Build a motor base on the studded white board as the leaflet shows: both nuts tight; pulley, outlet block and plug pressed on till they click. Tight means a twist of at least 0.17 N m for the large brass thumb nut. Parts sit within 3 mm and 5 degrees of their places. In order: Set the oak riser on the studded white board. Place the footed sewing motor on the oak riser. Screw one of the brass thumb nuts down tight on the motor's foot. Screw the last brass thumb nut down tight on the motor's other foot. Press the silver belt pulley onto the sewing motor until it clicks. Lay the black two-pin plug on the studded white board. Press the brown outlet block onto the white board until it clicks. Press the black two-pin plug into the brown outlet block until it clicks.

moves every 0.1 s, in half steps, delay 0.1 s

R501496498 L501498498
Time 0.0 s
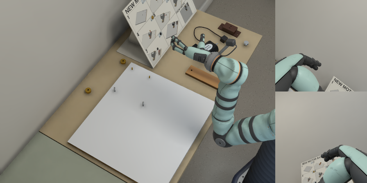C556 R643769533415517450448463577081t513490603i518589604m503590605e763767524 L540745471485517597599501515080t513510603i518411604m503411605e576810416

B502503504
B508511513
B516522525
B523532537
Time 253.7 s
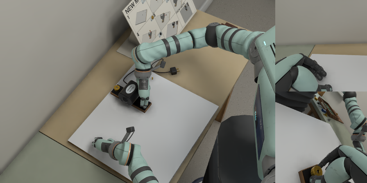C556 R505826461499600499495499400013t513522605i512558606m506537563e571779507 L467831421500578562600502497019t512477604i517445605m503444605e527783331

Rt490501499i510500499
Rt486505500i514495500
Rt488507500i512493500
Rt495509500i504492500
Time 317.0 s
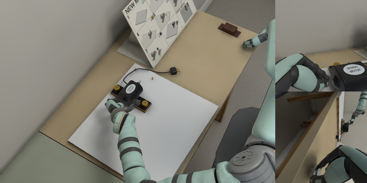C556 R621834547461574554419500441009t513524605i513554606m505537563e688782476 L481821456534571562588500452000t512465604i518458605m504459605e506777347

Rt501513496i502488496
Rm500500497
Rt501513496i502487496m500500497
hold
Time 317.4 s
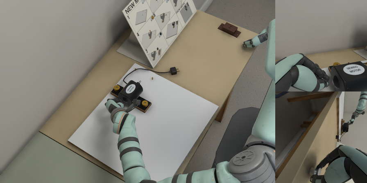C556 R621834547461574554419500441006t513526604i513553605m505537559e688782477 L481821456534571562588500452000t512465604i518458605m504459605e506777347

Rm500500497
hold
R499490498 L502496499
R499482498t501512497m500500498 L504496501
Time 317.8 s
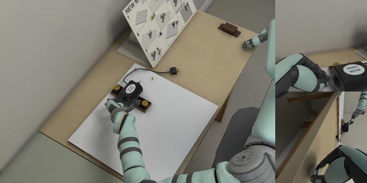C556 R621834547461574554419500441006t513526604i513553606m505537556e688782477 L481821456534571562588500452000t512465604i518458605m504459605e506777348

R494474495498502501500 L506498505
R487470491496504499500 L509498508502502499500
R473468485490508495500m500501498 L509496508
R456468480485512492500 L509498508
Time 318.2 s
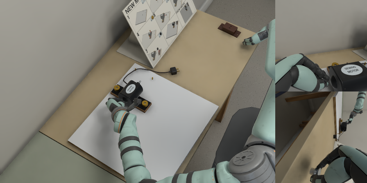C556 R618829546463576553418500443007t513526605i513553605m506537554e690778478 L482821458534571562587500452000t512465604i518458605m504459605e506778349

R441474472481516491500 L506498507
R431482466476518490500 L505498503
R425484466474520489500
R423486465472520490500
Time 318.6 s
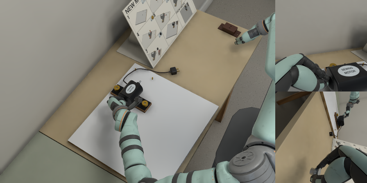C556 R605825540476586544411498454007t513526605i513553605m506538553e689769489 L483820459534570562588500452000t512465604i518458605m504459605e507778350

R423488465470522492500 Lt500498499
R423488465471522494500e453492558
R423488465471522494500e447504552 Li500502500
R423488465469522495500
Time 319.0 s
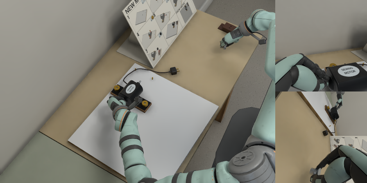C556 R590823533486594530405497468007t513526605i513553605m506538553e682766499 L483820459534570562588500452000t512465604i518458605m504459605e506778350

R423488467470522497500
R425490466470522498500
R425490466469522501500
R425492466469520501500
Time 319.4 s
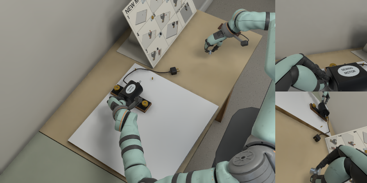C556 R571822523494600507401495487007t513526605i513553605m506538553e665769511 L483820459534570562588500452000t512465604i518458605m504459605e507778350

R425494466469520501500
R425494464470522503500
R425494466470522505500e437544500
R427494466470522505500e438546494
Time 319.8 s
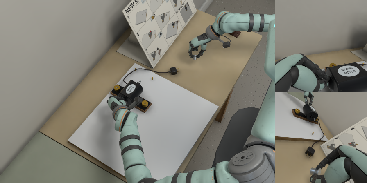C556 R554821515492599485400493505007t513526605i513553605m506538553e651777513 L483820459534570562588500452000t512465604i518458605m504459605e507778350

R427496466471522507500
R427498466471522509500
R427500466471522509500
R427500466472522511500
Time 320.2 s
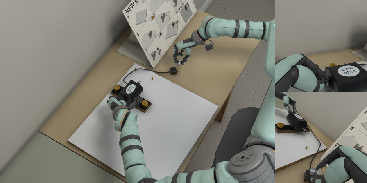C556 R537821507484592465403492523007t513526605i513553605m506538553e638786510 L483820459534570562588500452000t512465604i518458605m504459605e507778350

R427500466474522512500
R429500465474522512500
R429502465473522514500
R431502464475522514500
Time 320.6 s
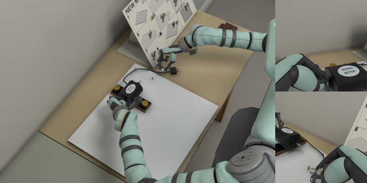C556 R520821499470581450409492540007t513526605i513553605m506538553e627794504 L483820459534570562588500452000t512465604i518458605m504459605e507778350

R438502468479518513500
R449502476483516512500
R463500482486512510500
R478500488492508507500
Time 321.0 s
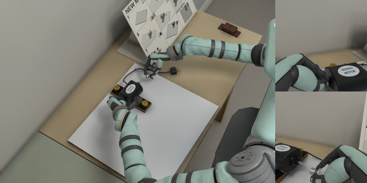C556 R506822492457569442416492553007t513526605i513553605m506538553e618800496 L483820459534570562588500452000t512465604i518458605m504459605e507778350

R489498493497506503500 Lt501497499
hold
hold
hold
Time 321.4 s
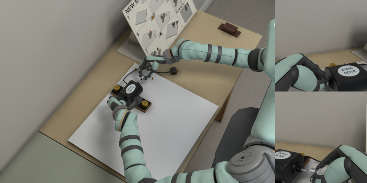C556 R504822491453567442418491556007t513526605i513553605m506538553e617801494 L483820459534570562588500452000t512465604i518458605m504459605e507778349

hold
R502498501
R503498503
hold
R502496501
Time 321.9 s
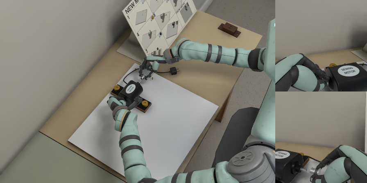C556 R504822492454567442418491556007t513526605i513553605m506538553e617801494 L483820459534570562588500452000t512465604i518458605m504459605e507778349

hold
hold
R501498496
R500498492
R499498490502500499500
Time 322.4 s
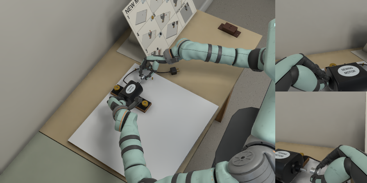C556 R504822491454567442418491556007t513526605i513553605m506538553e617801494 L483820459534570562588500452000t512465604i518458605m504459605e507778349

R500498492
R500496494
hold
hold
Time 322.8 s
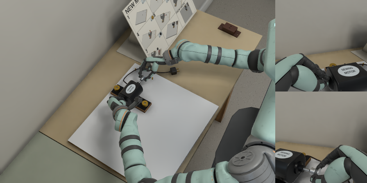C556 R504822490454568443418491556007t513526605i513553605m506538553e617801493 L483820459534570562588500452000t512465604i518458605m504459605e507778349

R502498499
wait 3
R501496498502500499500
R501498496
R498498494
R498496492
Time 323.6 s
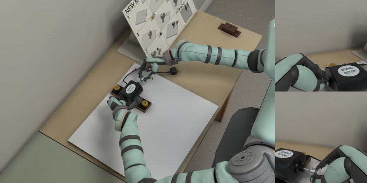C556 R503822489454568443418491556007t513526605i513553605m506538553e616801493 L483820459534570562588500452000t512465604i518458605m504459605e507778349

R498496492
R498498492
R496498493
R495496491
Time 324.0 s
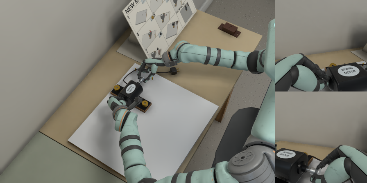C556 R502822488454568443418491556007t513526605i513553606m506538553e615802492 L483820459534570562588500452000t512465604i518458605m504459605e507778349

R498496492
R499496496
hold
R501498498
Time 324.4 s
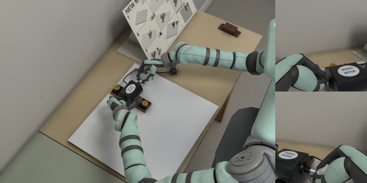C556 R501822487454568443418491556007t513526605i513553605m506538553e614802491 L483820459534570562588500452000t512465604i518458605m504459605e507778349

hold
hold
Rt501509498i502490497
Rt500503499i500497499
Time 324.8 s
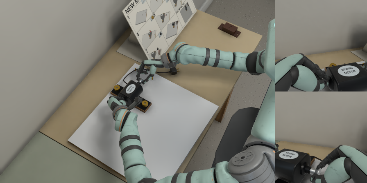C556 R501822486454568443418491556007t513526605i513553606m506538553e615802491 L483820459534570562588500452000t512465604i518458605m504459605e507778349

Rt500499500i500501500
Rt500499500i500501500
Rt500498500i500501500
Rt500498500i500502500
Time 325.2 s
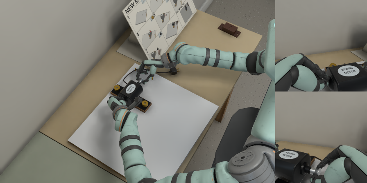C556 R501822486454568443418491556009t513524605i513555606m506538553e615802491 L483820459534570562588500452000t512465603i518458605m504459605e507778350

Rt500495500i500505500m500500501
Rt500495500m500501503
Rm500500505
Rm500500505
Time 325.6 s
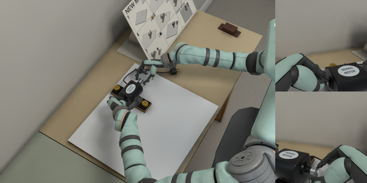C556 R501822486454568443418491556017t513520605i513559606m506538555e615802491 L483820459534570562588500452000t512465603i518458605m504459605e507778349

Rm500500504
Rm500499502
Rm500500502
hold
R502496501m500500502
R506496507
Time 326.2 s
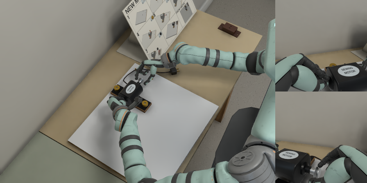C556 R501822486454568443418491556018t513519605i513560606m506538560e615802491 L483820459534570562588500452000t512465603i518458605m504459605e507778349

R509496510498500501500
R514498512491500505500m500499501e509500503
R517500514484498511500
R514502511484496511500
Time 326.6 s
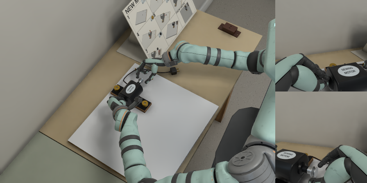C556 R503822489452564440418491556017t513519605i513560606m506537562e617802493 L483820459534570562588500452000t512465603i518458605m504459605e507778349

R510500505486498510500
R507498502492498507500
hold
hold
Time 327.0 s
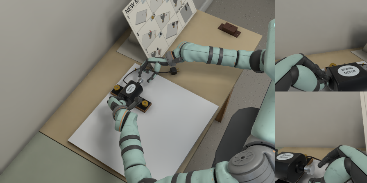C556 R505822490450556434417491555017t513519605i513560606m506537562e619801493 L483820459534570562588500452000t512465603i518458605m504459605e507778349

hold
Rt500506500i500493500
hold
Rt499506500i500493500
Rt499505500i500492500
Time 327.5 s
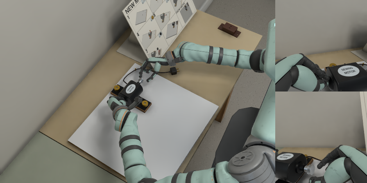C556 R505822490450556434417491555010t513523605i513554606m506537562e619801494 L483820459534570562588500452000t512465603i518458605m504459605e507778349

Rt500505500i501493500
Rt500505500i501492500
Rt500505500i501493499
Rt500505500
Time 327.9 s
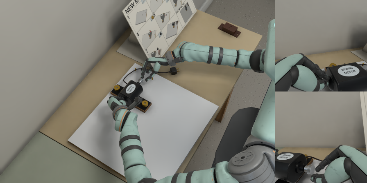C556 R505822490450556434417491555000t513529605i514546606m506537562e619801494 L483820459534570562588500452000t512465603i518458605m504459605e507778349

Rt500506499
Rt500506500
Rt500504498i501495498
Rt500504498i501494498m500500498
